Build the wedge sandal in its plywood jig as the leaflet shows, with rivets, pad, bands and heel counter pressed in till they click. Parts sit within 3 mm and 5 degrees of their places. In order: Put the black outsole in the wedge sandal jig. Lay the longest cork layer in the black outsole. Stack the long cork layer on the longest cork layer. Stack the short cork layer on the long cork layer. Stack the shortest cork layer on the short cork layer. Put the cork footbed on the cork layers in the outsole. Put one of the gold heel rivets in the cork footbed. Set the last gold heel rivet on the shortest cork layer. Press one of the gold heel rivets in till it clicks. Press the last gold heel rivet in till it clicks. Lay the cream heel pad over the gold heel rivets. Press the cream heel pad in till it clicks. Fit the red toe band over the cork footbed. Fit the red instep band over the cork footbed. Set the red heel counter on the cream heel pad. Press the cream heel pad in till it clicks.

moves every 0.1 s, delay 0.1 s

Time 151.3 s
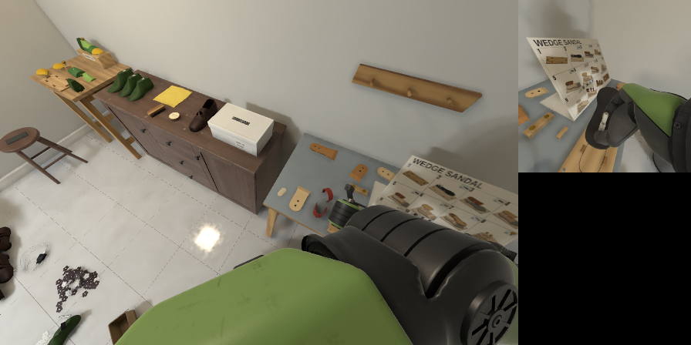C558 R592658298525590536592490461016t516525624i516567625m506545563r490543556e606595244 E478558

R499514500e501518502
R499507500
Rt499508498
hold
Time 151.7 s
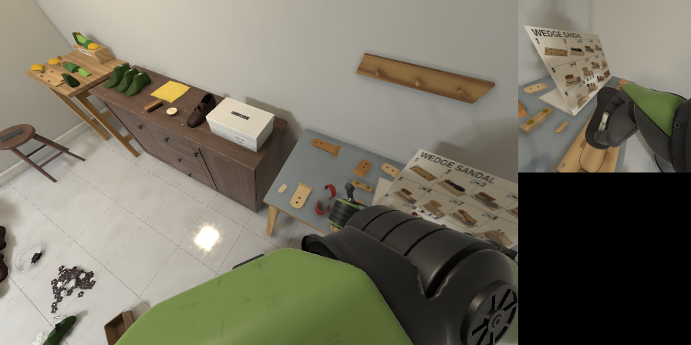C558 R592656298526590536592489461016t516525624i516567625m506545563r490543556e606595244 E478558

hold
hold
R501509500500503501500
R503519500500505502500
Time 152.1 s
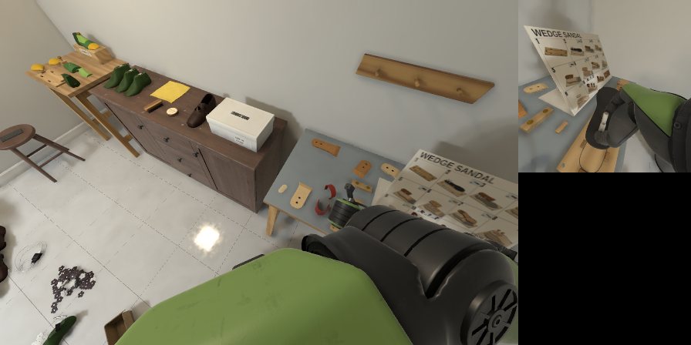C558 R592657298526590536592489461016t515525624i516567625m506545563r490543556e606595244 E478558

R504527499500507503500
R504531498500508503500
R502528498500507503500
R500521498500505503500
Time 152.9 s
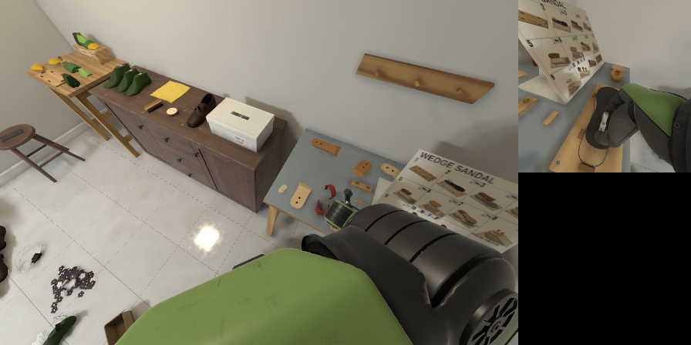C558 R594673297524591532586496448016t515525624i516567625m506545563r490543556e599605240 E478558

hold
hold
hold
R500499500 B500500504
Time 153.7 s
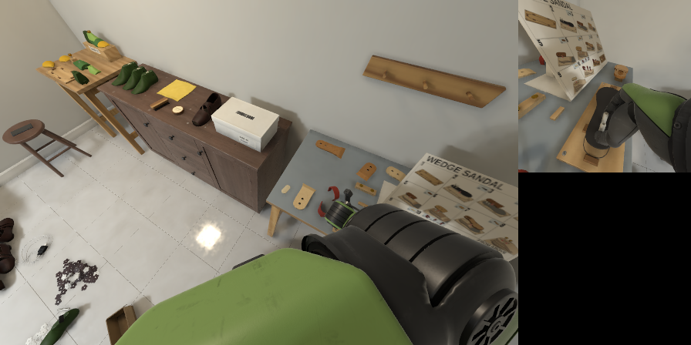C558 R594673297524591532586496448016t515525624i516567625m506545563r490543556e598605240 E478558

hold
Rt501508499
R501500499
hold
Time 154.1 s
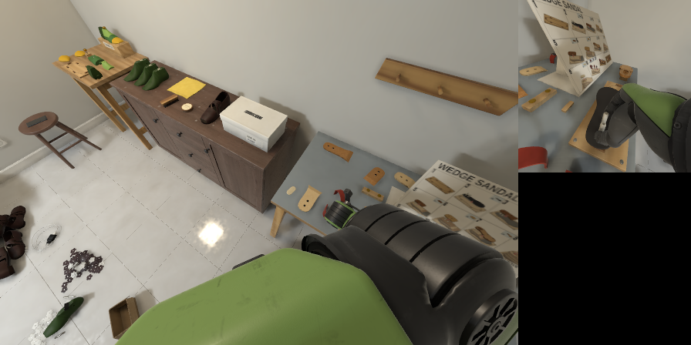C558 R593673297524591532586496448016t515525624i516567625m506545563r490543556e598605240 E478558

hold
hold
hold
hold
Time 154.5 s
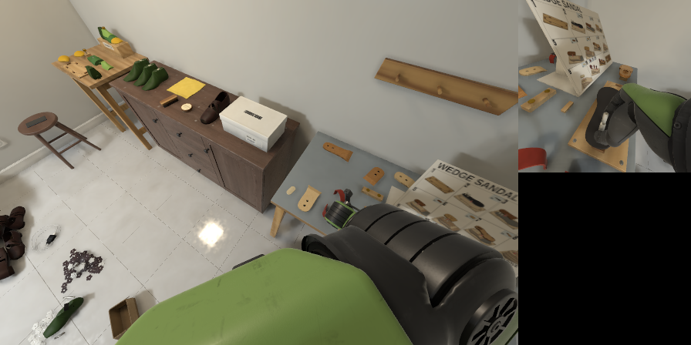C558 R594673297524591532586496448016t516525624i516567625m506545563r490543556e599605240 E478558

R504504494498503498500
R508508489497506497500
R508509490497505497500
R506508494498503499500
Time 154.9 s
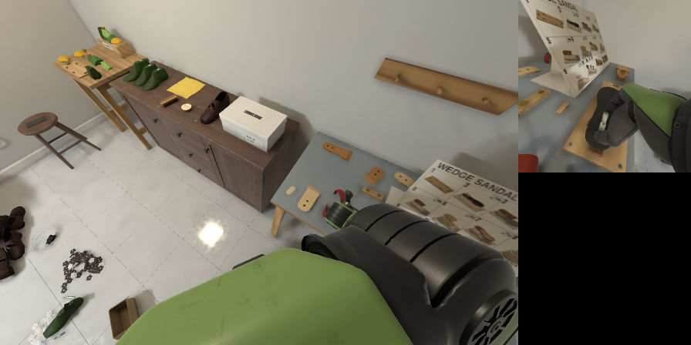C558 R595675295527592529583493445016t516525624i516567625m506545563r490543556e598606239 E478558

R503506497
R501504499
hold
hold
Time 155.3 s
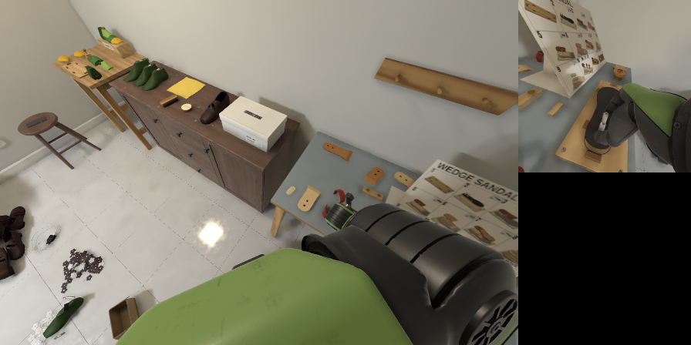C558 R597678293529592527582491443016t516525624i516567625m506545563r490543556e596607238 E478558

hold
R500501500
R500503500e500504500
R499505500e499505500
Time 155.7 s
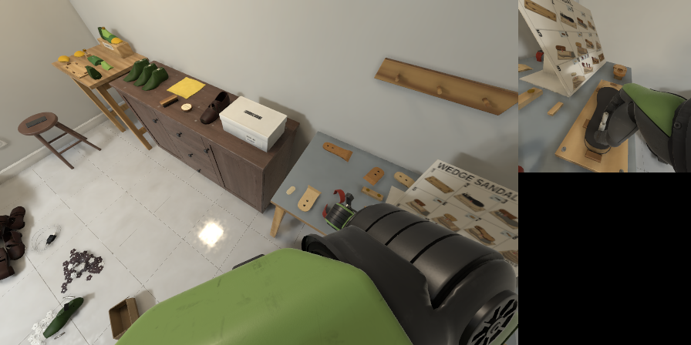C558 R597679293528592527582492443016t516525624i516567625m506545563r490543556e596607238 E478558

hold
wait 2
R501501500t499506499i500493498
Rt500502500i500498500
Rt500499500i500501500
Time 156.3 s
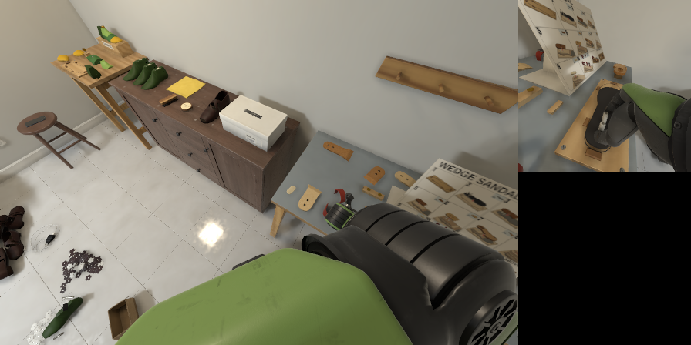C558 R597678293528592527582491443017t516525625i516568625m506545563r490543556e597607239 E478558

Rt500498500i500502500
Rt500497500i500503500
R500500500t500496500i500504500
R500500500500500500500t499495500i500505500m500499505r500498504
Ri500504500m500498507r500499505
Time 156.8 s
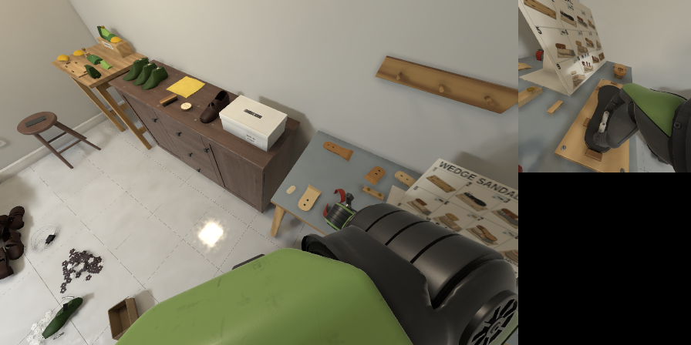C558 R597678293529592527582491443023t516520625i516572625m506544563r490542556e596607238 E478558

Rt499498500m500499507r500500507
Rm500500506r500499506
Rm500501504
Rr500499502
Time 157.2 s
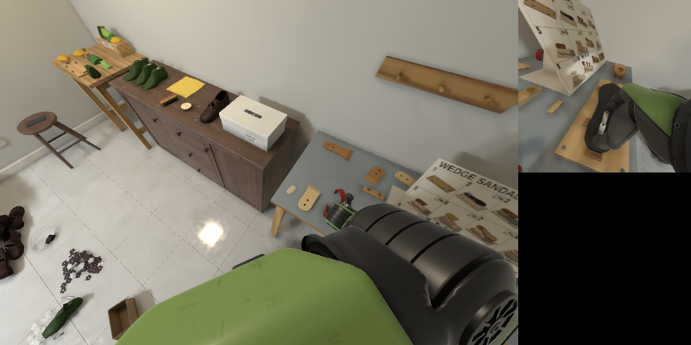C558 R597678293529592527582491443026t515518625i516575625m506543572r490541564e596607238 E478558

Rm500500501r500500501
Rm500500501r500500501
hold
R499499500
R499494500e500495500
R500487500e500487500
R501480500e501480500
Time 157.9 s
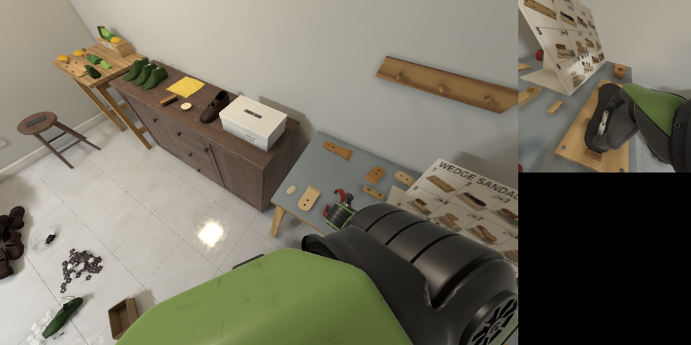C558 R597678293529592527582491443027t515518625i516575625m506543574r490540566e596607238 E478558

R501476500e501477500
R500477500e500477500
R500482500e499481500
R500491500
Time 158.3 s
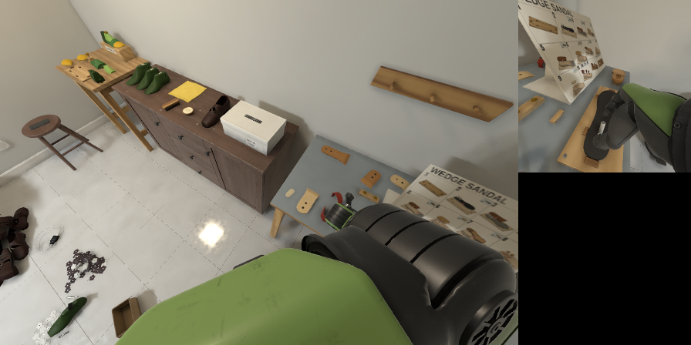C558 R597678293529592527582491443027t515518625i516575625m506544574r490540566e597606239 E478558

hold
hold
hold
hold
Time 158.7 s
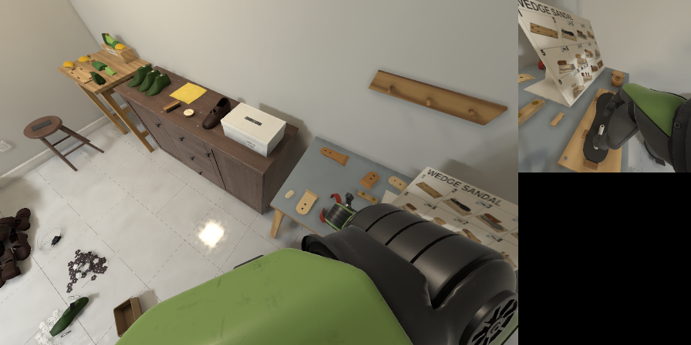C558 R597678293529592527582491443027t515518625i516575625m506544574r490540566e596607238 E478558

R503486502500496498500t500497500i500504500
R507470504499491495500
R507456505498485493500
R505447505497480492500
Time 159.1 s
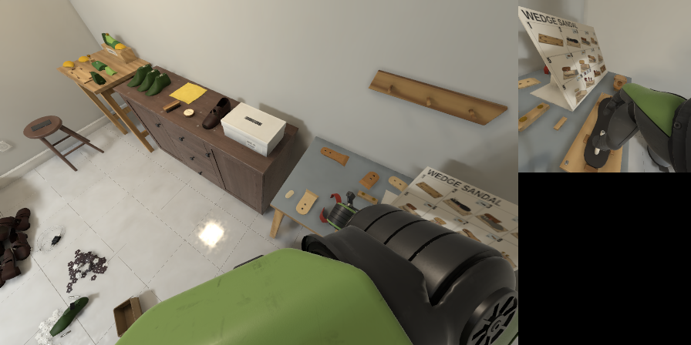C558 R599672294530591528585488448030t515516625i516578625m506544574r490540566e601603240 E478558

R505446508495477490500
R504451512494476488500
R505465517494480489500
R507478518496486490500
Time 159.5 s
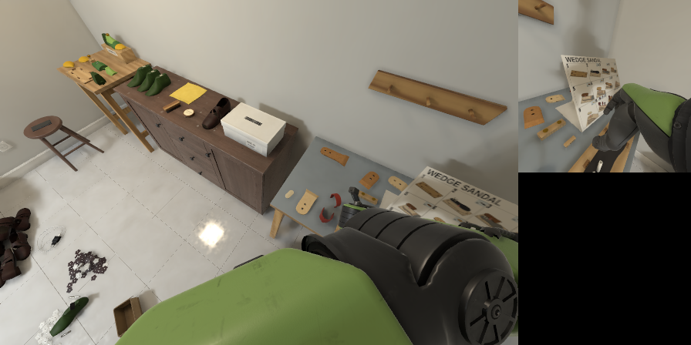C558 R601650297533589533594473479031t515515625i516579625m506544574r490540566e613581252 E478558

R506489512498493494500
hold
hold
hold
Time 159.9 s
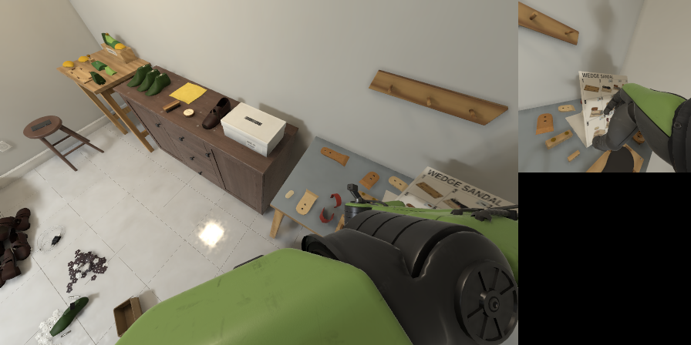C558 R603644302536587534593464493031t515515625i516579625m506544574r490540566e616573261 E478558

B500500501
B500500509
B500500523
R499499501 B500500540
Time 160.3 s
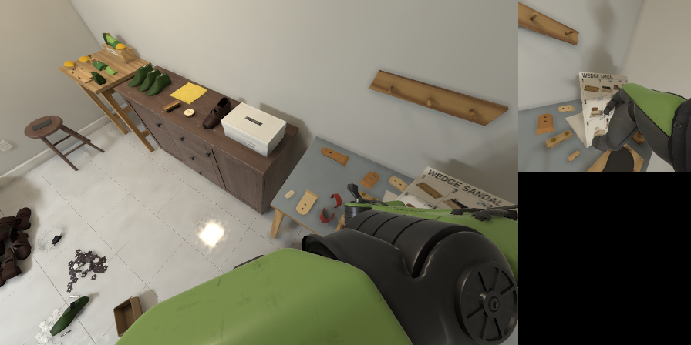C558 R603644302536587534593464493031t515515625i516579625m506544574r490540566e615573261 E478558

B500500553
B500500563
R499500501 B500500569
B500500571
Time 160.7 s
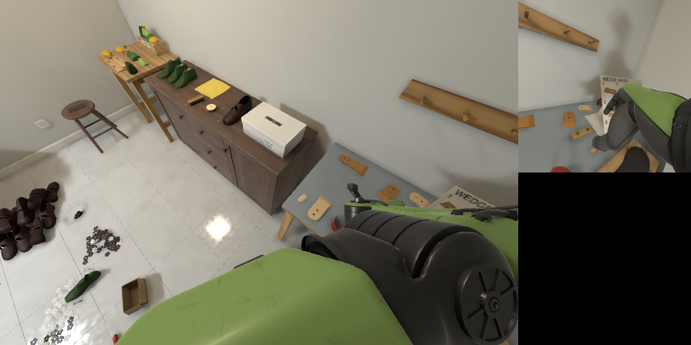C558 R603644303536587534593464493031t515515625i516579625m506544574r490540566e615573261 E478558

R500500500500499500500 B500500568
B500500562
R500499500500500500500 B500500551
B500500537
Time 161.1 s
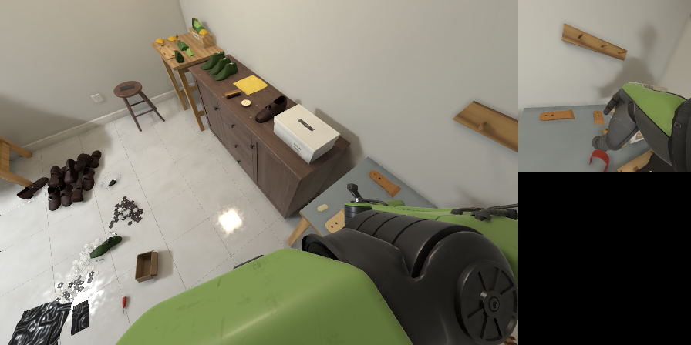C558 R603644303536587534593464493031t515515625i516579625m506544574r490540566e616573262 E478558

R500500498 B500500521
hold
R501500498
hold
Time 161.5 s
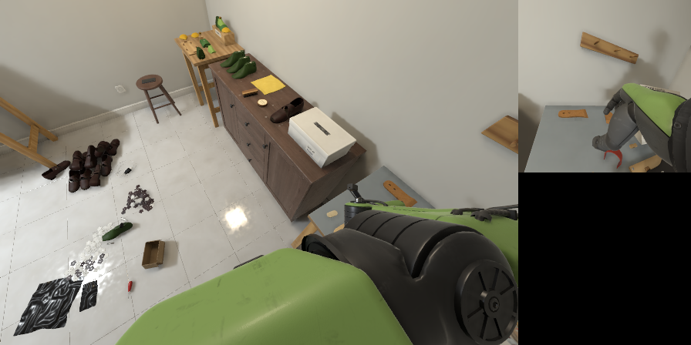C558 R603644302536587534593464493031t515515625i516579625m506544574r490540566e616573261 E478558

hold
hold
R500501500
R500505500e500505500
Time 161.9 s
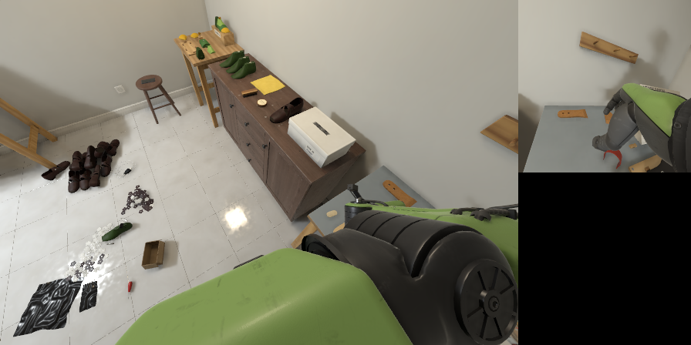C558 R603644302536587534593464493031t515515625i516579625m506544574r490540566e616572262 E478558

R500511500e500512500
R499518500e500518500
R499523500e500523499
R499528500e500525497
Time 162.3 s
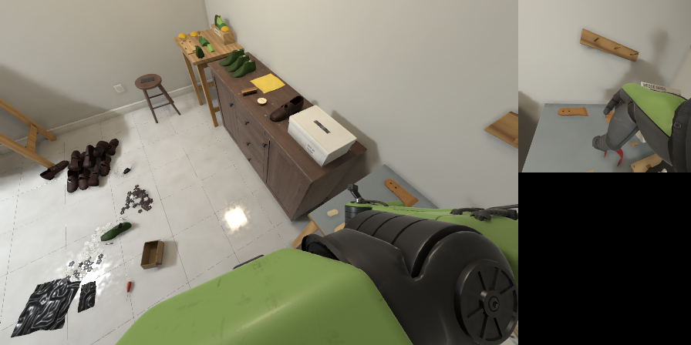C558 R603644302536587534593464493031t515515625i516579625m506544574r490540566e616573262 E478558

R499527500e500524497
R499524500e500523499
R499523500e500522500
R499524500e500523499
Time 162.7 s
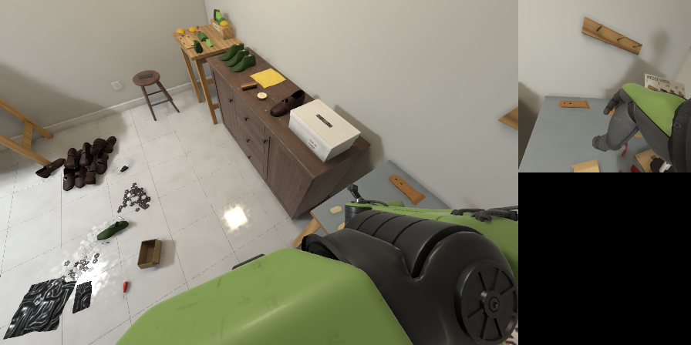C558 R603645302535587534593465493031t515515625i516579625m506544574r490540566e615573261 E478558

R499524499e500523499
R499523499e500522500
R499522499e500522500
R499524500e500523499
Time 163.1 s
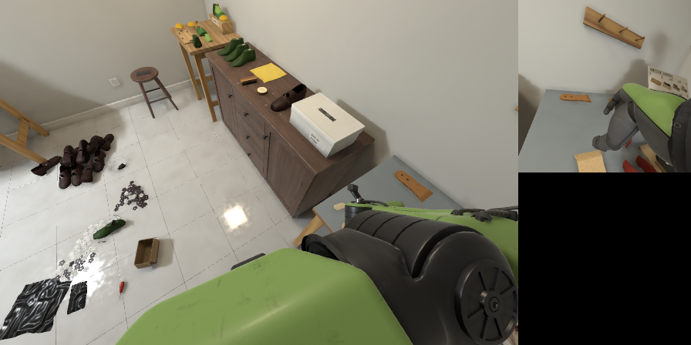C558 R603645302535587534593465493031t515515625i516579625m506544574r490540566e615573261 E478558

R499523500e500523499
R499523500e500523500
R499520499e500521501
R499516499e500518502
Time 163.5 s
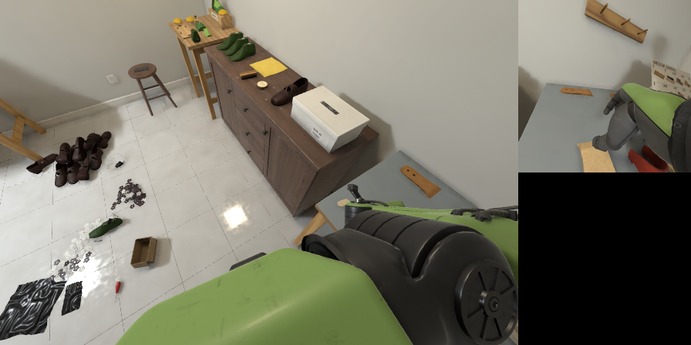C558 R603645302536587534593465493031t515515625i516579625m506544574r490540566e615573261 E478558

R499509500e500511502
hold
hold
hold
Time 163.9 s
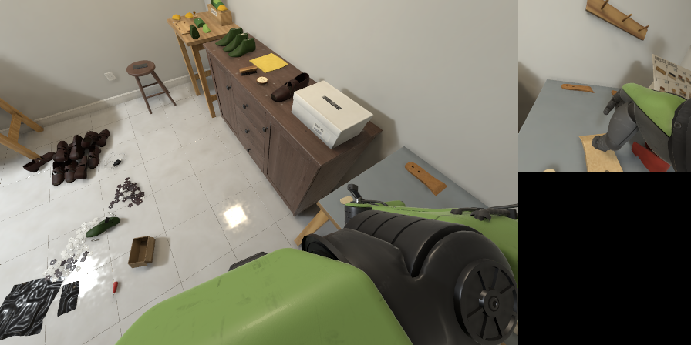C558 R603644302536587534593464493031t515515625i516579625m506544574r490540566e616572262 E478558

hold
R508496511501498495500
R518491523502496490500
R528489534503496487500
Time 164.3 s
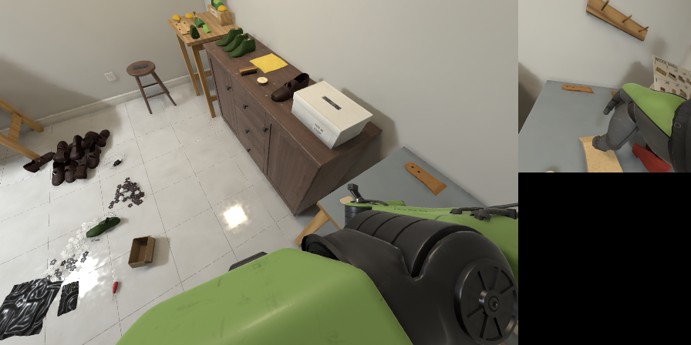C558 R604643304538586535592462494031t515515625i516579625m506544574r490540566e616572264 E478558

R536489541503497485500
R541491543504497486500
R545494540504498488500
R548496537503499491500
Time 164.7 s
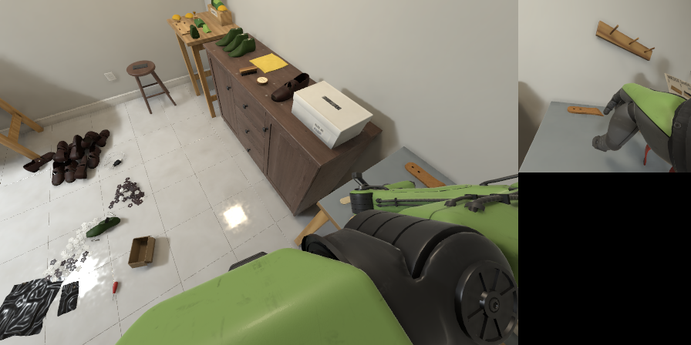C558 R619639321552575541583444496031t515515625i516579625m506544574r490540566e615566274 E478558

R550496535502498493500
R552497532502497494500
R552498530500497497500
R548507529498494504500
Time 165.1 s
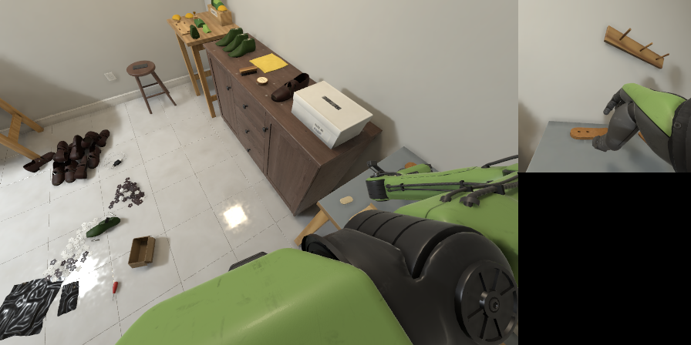C558 R641637336559567545576435496031t515515625i516579625m506544574r490540566e613562281 E478558

R542516529496491511500
R536520525495490515500
R530519521494489517500
R524516516494489518500
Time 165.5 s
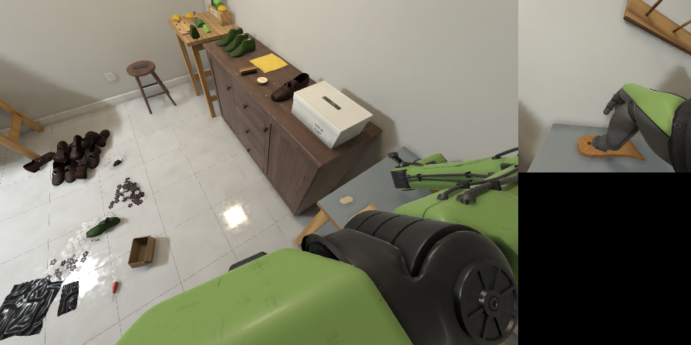C558 R659642349545575548583445508031t515515625i516579625m506544574r490540566e613561283 E478558

R520512513494489518500
R517508509493489519500
R513503505494489519500
R510498502494489518500
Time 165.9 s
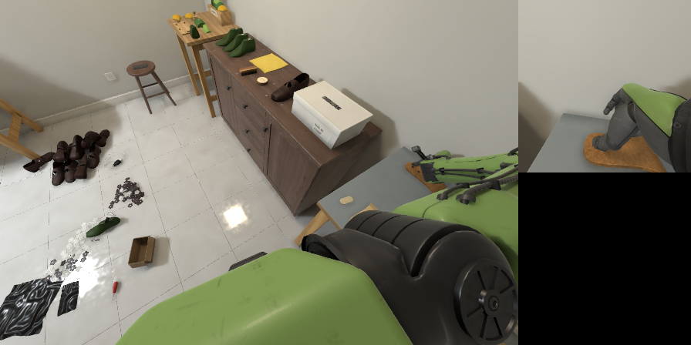C558 R667648355515588545592470527032t515515625i516579625m506544574r490540566e612560283 E478558

R507493497494489518500
R504487493494489519500
R500482490494489519500
R498476486494488518500
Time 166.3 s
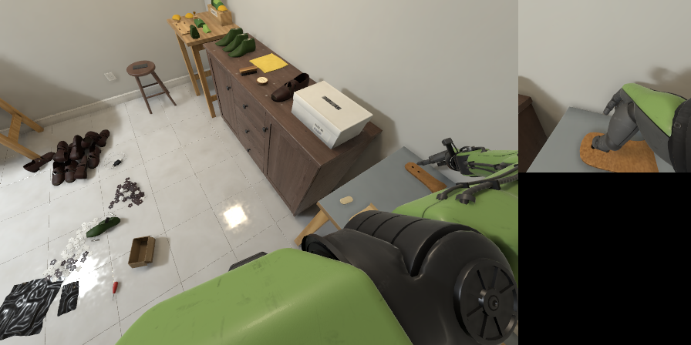C558 R670645354484591537590499543032t515515625i516579625m506544574r490540566e612560283 E478558

R499474483495489515500
R509484484499494503500
R519498487503498493500
R512515492504501491500
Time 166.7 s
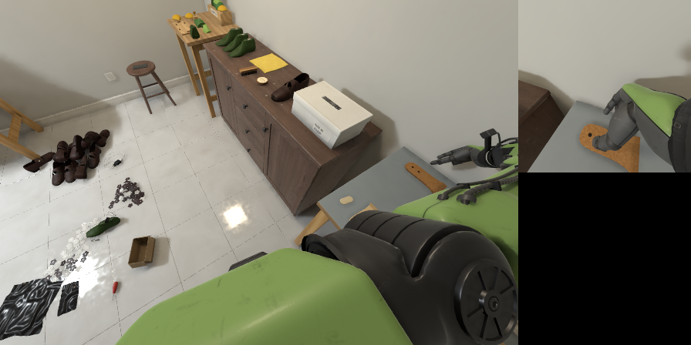C558 R670636347463589528582517555032t515515625i516579625m506544574r490540566e613561282 E478558

R500525496502502493500
R495519499
hold
hold
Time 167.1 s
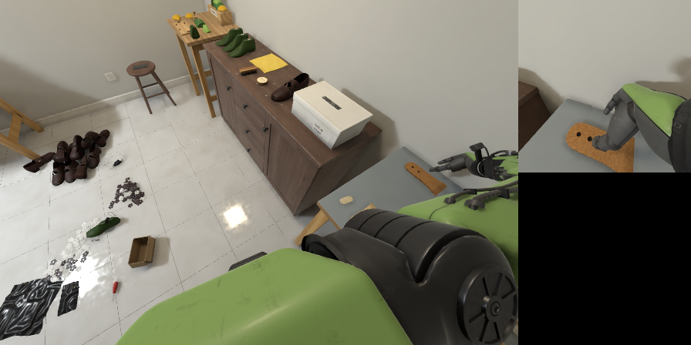C558 R673643345473591531584506554032t515515625i516579625m506544574r490540566e614564278 E478558

hold
hold
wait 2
R493514498498501498500
R487526495497501496500
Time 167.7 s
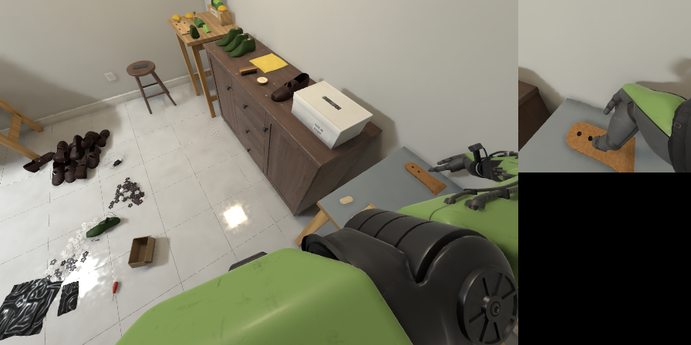C558 R673643345473591531584506554032t515515625i516579625m506544574r490540566e614564278 E478558

R489526495499501494500
R494518497501502494500
R497511498501502496500
R498506500501501497500
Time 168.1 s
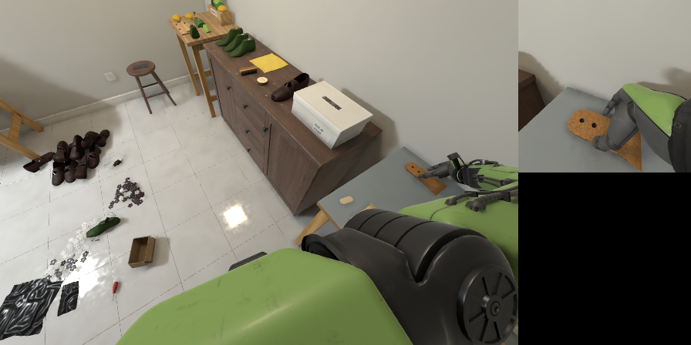C558 R669653343480593530586501552032t515515625i516579625m506544574r490540566e614566276 E478558

R499503500
hold
R499501500i499500500
Rt499500500
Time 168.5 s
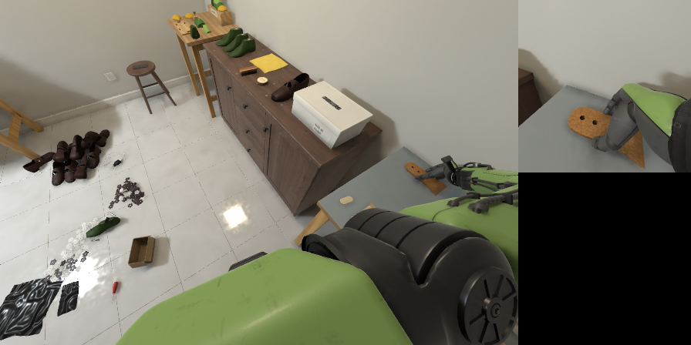C558 R669655343483593532586498551032t515514625i515579625m506544574r490540566e614567275 E478558

Rt499501500i499496500
Ri500489500
Rt500506500i500496500
R500501499t500509499i501494499m500500497r500500498
Rr500500497
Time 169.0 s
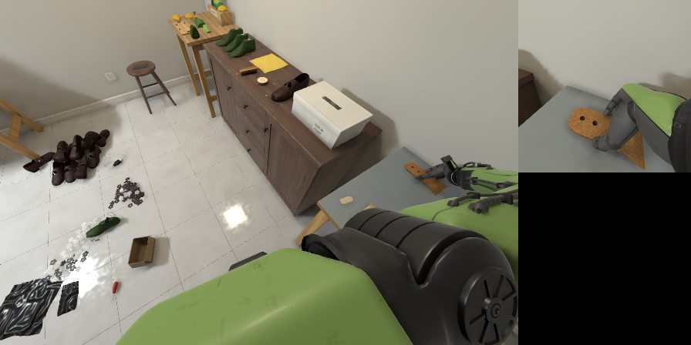C558 R669655344484593532586498551029t515515625i515575625m506544574r490540566e614567275 E478558

Rt500509499i501493499m500500497r500500497
R500501500t500509499i501492499m500500497r500500497
Rt500509499i501491499m500500497r500500497
Rt500509499i501490499m500500497r500500497
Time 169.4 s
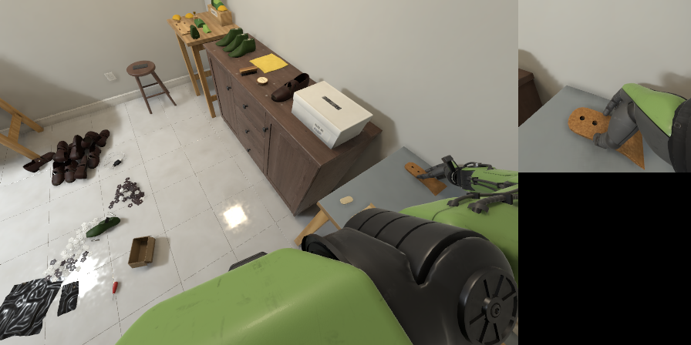C558 R669655343483593532586498551024t516520624i516575625m506544570r490540562e614567275 E478558

Rt500510498i501489498m500500497r500501497
R499497501e500497499
R499491501t500511498i501488498m500500497r500501498e500490499
R499482500e500483500
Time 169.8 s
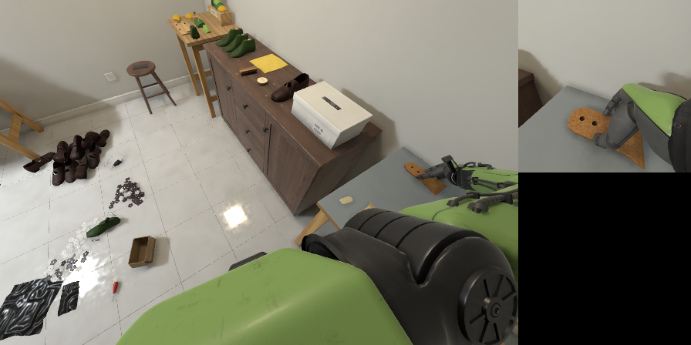C558 R668655343483593531586499551024t516520624i516575625m506544566r490541558e614567275 E478558

R499475499t500511498m500501498r500501498e500477501
R499470499e500473503
R499472499e500475503
R499475499e500477501
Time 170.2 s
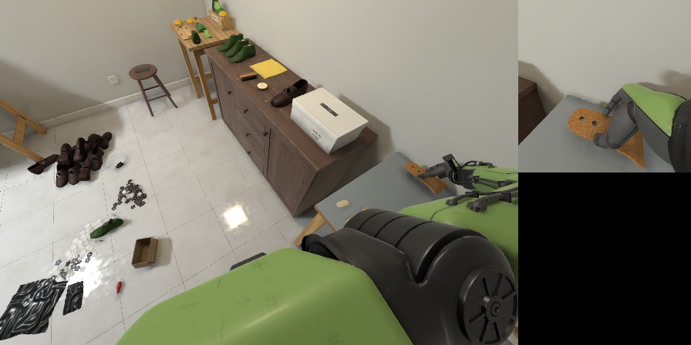C558 R669654344483594531586499551025t516520624i516575625m506545564r490542556e614567276 E478558

R499476498e500479500
R499476498e500478500
R498476498e500478500
R498478499e500479499
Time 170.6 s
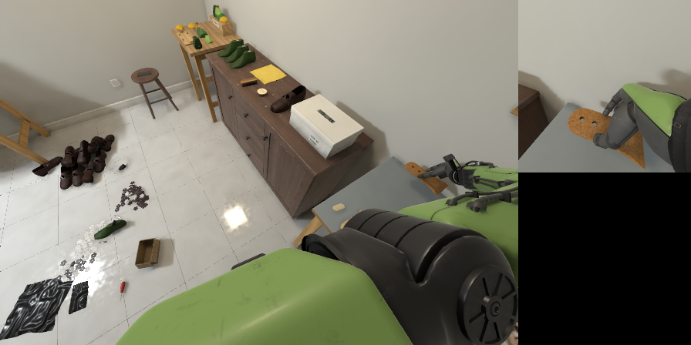C558 R669654343483594531586499551025t516520624i516575625m506545564r490542556e614567276 E478558

R498483499e500482497
R499491499e500490496
R500497499
hold
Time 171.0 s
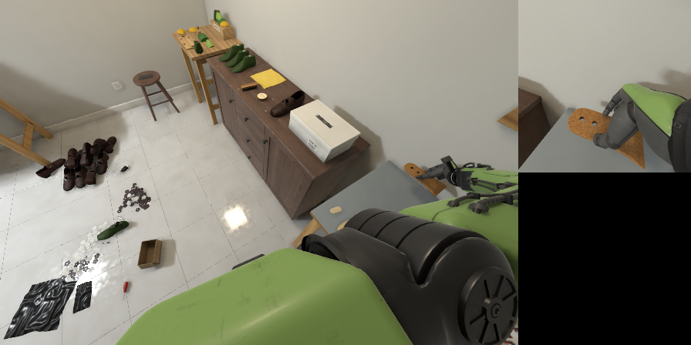C558 R669655343483593531586498551025t516520624i516575625m506545564r490542556e614567275 E478558

hold
hold
R497499500500500501500
R487500504498496503500
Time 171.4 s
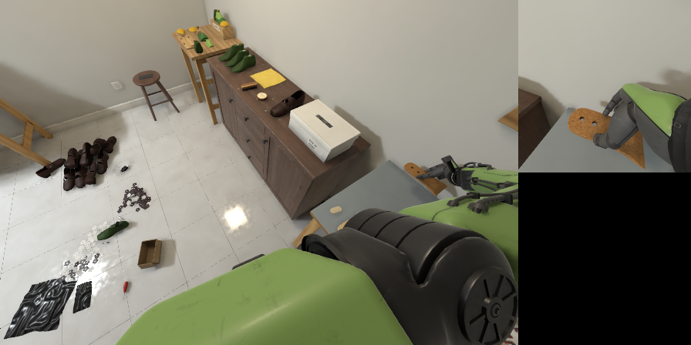C558 R669655343483593531586499551025t516520624i516575625m506545564r490542556e614567275 E478558

R475501509496490505500
R460503515494486507500
R450507517493485506500
R451513516494489499500
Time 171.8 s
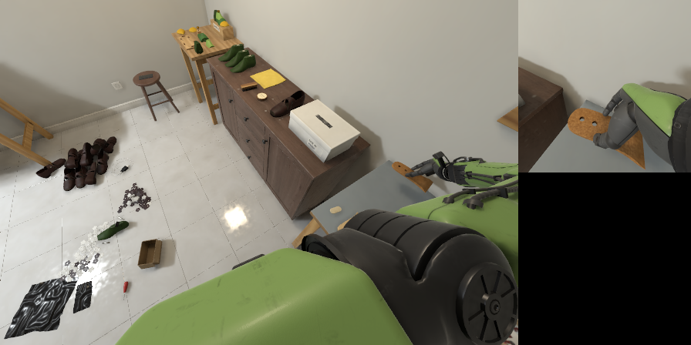C558 R655656348471593522577509563025t516520624i516575625m506545564r490542556e614564278 E478558

R456517514498495493500
R463515509501499489500
R470510505502501487500
R473505502503503487500
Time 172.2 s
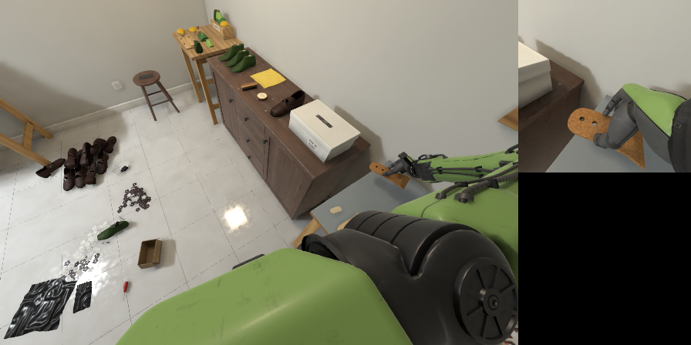C558 R638663352481597518573502568025t516520624i516575625m506545564r490542556e612560284 E478558

R473501499503503487500
R472498496503503486500
R470494494503502487500
R464490490502501488500
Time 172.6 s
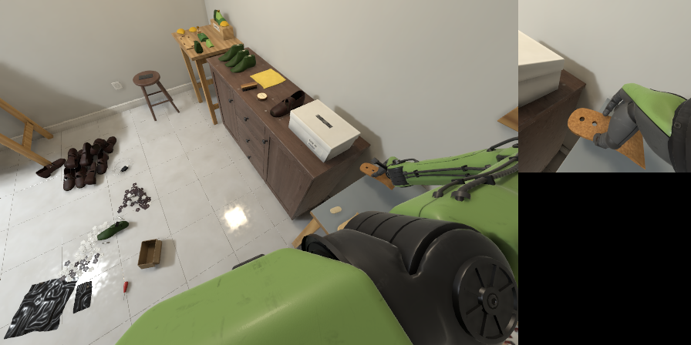C558 R627663352502597522575484565025t516520624i516575625m506545564r490542556e611558286 E478558

R459487486501500489500e503505493
R452487484499496491500e503505492
R447489482496493496500e499500502
R443493483494488500500e500501500
